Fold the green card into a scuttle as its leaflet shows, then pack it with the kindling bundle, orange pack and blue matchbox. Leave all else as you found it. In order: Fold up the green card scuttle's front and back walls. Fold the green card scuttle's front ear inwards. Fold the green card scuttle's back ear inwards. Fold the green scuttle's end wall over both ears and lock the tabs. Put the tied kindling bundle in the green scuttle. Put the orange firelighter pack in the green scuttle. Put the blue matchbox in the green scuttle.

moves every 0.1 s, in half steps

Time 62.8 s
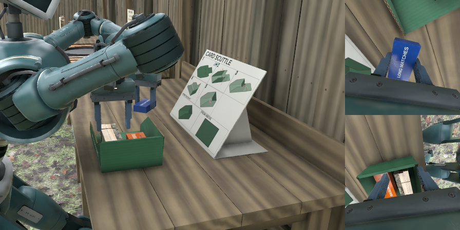C519 R459587472500600500405500470065e488521404 L472601555500600500406500533049e414531601

L480482443500462500500
L480484443500462500500
L482482444500460500500e516470479
L482482444500460500500e517468478
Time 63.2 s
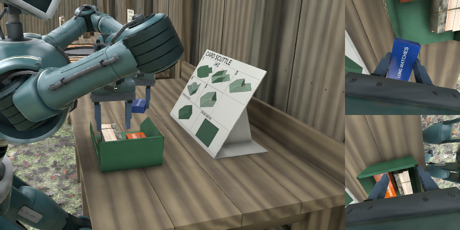C519 R459587472500600500405500470065e488521404 L468597543500600501400500505049e417526597

L480484443497462500500e518470476
L480488443497462500500e519474474
L481502446500462500500
L484522448500464500500
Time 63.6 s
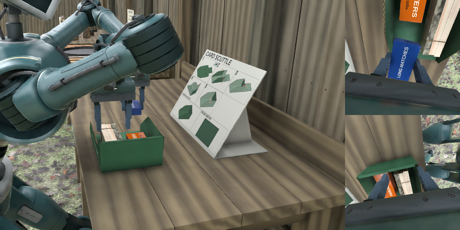C519 R459587472500600500405500470065e488522404 L464596532500600500403500478049e421520591

L491558466500476500500
L496588485499488502500
L500590497
L500572500e526528495
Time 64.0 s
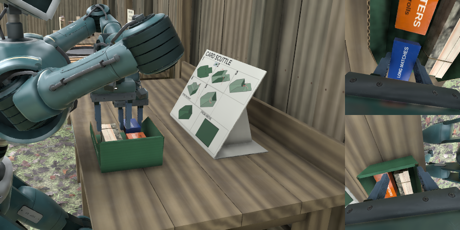C519 R459587472500600500405500470065e488521404 L463612528499600500405499469049e429525588

L500552500
L502536501501500498510
L502520501
hold
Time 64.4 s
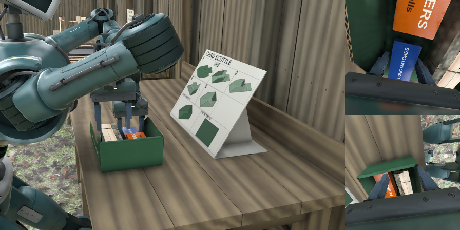C519 R459587472500600500405500470065e488521404 L463619528500600500405500469059e433528587

hold
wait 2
R512488477 L498462499
R524474451e478508429 L496424502
R533464432e468516406 L487402510
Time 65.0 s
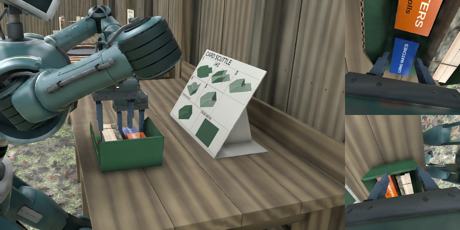C519 R462584467500600500405500470065e486523396 L463611528500600500405500469059e429524588

R534464431e462524407 L474404525
R531468438e463526422 L454420545
R524472451 L438436563
R515484474 L429448572
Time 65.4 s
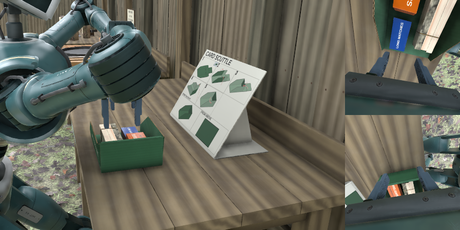C519 R468578454500600501405500470065e479528380 L455594537501600500405501469059e412520597

L427454575
R500500500 L428456573e377540541
L432456571e384548531
L440462560e406552522
